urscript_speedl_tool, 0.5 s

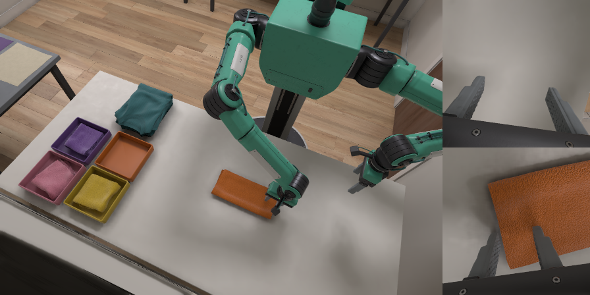R 250 1020 346, -15 99 6, -90 -16 41, 42. L 507 846 366, -13 99 -4, 48 9 87, 79. Base. Camera 1049, 3 86 50, 100 -4 0

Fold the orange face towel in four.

speedl(in_tool([-0.001, -0.004, 0.024, 0.00, 0.00, 0.00]), a=5) # right
rq_move(157) # right
speedl(in_tool([0.000, 0.000, 0.000, 0.00, 0.00, 0.00]), a=5) # left
rq_move(71) # left
set_base([0.000, 0.000, 0.000])
